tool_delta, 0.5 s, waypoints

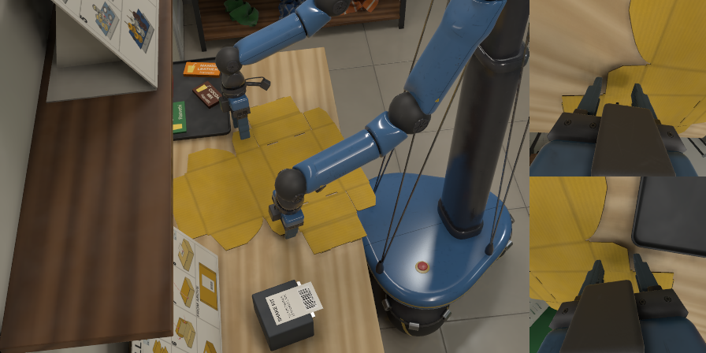R -191 1546 1410, 5 97 -23, -33 23 91, 55. L -69 1546 1074, -10 97 20, -33 -22 92, 55. Base. Camera 1580, -6 78 62, 100 8 0

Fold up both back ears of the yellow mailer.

R500483495532500501500 L500518494468501498500 B500500500
